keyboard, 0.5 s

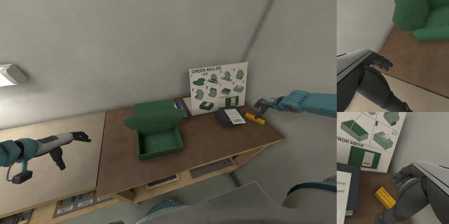R 510 471 446, -8 99 12, 45 -7 89, 74, tips 15 2 125, 21 91 125, 4 91 125. L -369 439 189, 0 100 0, -32 0 -95, 96, tips 15 13 123, 21 -106 124, 4 -106 125. Base. Head -16 47. Camera 586, 0 73 68, 100 0 0

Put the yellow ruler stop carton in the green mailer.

R> d54 f31 w31 k6 e13 l3
